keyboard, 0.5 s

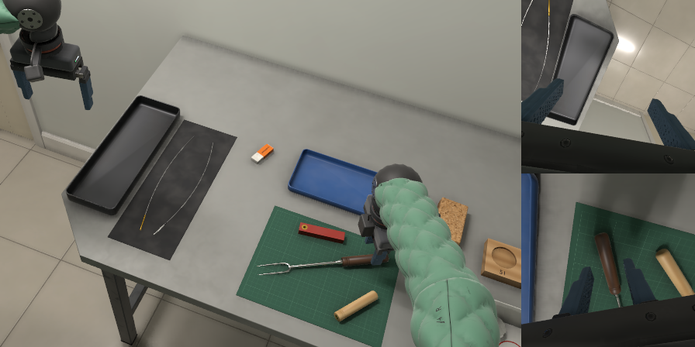R 317 961 590, 5 100 0, 13 0 -99, 40. L -327 770 784, 0 100 0, -99 0 16, 110. Camera 1018, 7 78 63, 100 -9 0

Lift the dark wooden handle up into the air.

R> d10 f36 w2
